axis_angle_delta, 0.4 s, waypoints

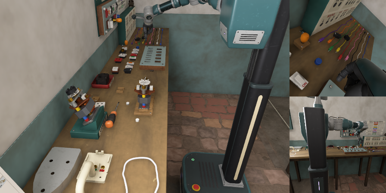R 508 -653 915, 0 0 -100, 16 -99 0, 34, tips 15 13 124, 15 80 126, 7 44 74, -10 40 66, -22 40 59. Base. Camera 342 983 1375, 9 -86 -51, -99 -10 0

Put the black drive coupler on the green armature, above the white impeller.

position: -0.2 0.4 0.4; rotation: -0.96 -0.27 -0.03 0.3; thumb: 0.0 0.0 0.0; index: 0.0 0.0 0.0; middle: 0.0 0.0 0.0; little: 0.0 0.0 0.0
base: 0.0 -8.7 0.0
